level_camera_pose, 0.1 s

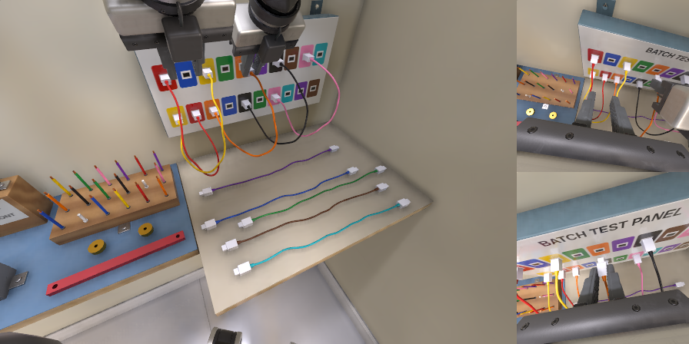R -15 142 433, -26 78 57, 91 0 42, 15. L -108 101 312, -25 76 60, 92 0 39, 26. Base. Head 9 46. Camera 396, 0 71 70, 100 0 0
R496535358474578557591500542015 L473525328475576560592500539026 B500500500 E500500

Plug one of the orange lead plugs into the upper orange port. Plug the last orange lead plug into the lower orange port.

R496536358474578557591500542000 L473525328475576559592500539026 E499499
